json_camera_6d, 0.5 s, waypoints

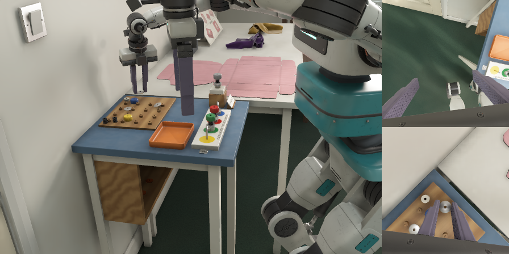R -193 -144 1452, -4 80 60, 92 -21 34, 28. L -14 -66 810, 4 89 45, -12 -44 89, 128. Base. Camera 561, -4 -89 -45
{"right": {"position": [-0.193, -0.144, 1.452], "rotation": [-0.393, -0.568, 0.723, 0.919, -0.207, 0.337], "gripper": 0.028}, "left": {"position": [-0.014, -0.066, 0.810], "rotation": [-0.992, 0.093, -0.088, -0.120, -0.440, 0.890], "gripper": 0.128}, "base": [0.000, 0.000, 0.000]}

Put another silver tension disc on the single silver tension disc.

{"right": {"position": [-0.029, -0.136, 1.338], "rotation": [-0.358, -0.572, 0.738, 0.933, -0.196, 0.302], "gripper": 0.020}, "left": {"position": [-0.014, -0.066, 0.810], "rotation": [-0.992, 0.093, -0.088, -0.120, -0.440, 0.890], "gripper": 0.128}, "base": [0.000, 0.000, 0.000]}
